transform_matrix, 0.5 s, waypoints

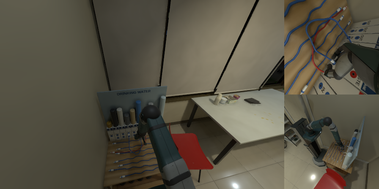R 594 51 882, 32 -54 -78, 32 83 -45, 12, tips 18 28 106, 17 66 107, 6 44 74. Camera 28 157 1775, 83 -16 -54, -19 -98 0
matrix: -0.890 0.321 0.322 0.594 0.104 0.833 -0.543 0.051 -0.443 -0.450 -0.775 0.882; gripper: 0.012; thumb: 0.018 0.028 0.106; index: 0.017 0.066 0.107; middle: 0.006 0.044 0.074

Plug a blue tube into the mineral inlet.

matrix: -0.546 0.833 0.090 0.529 0.813 0.553 -0.181 0.157 -0.201 -0.025 -0.979 0.895; thumb: 0.018 0.027 0.107; index: 0.017 0.065 0.107; middle: 0.006 0.044 0.073
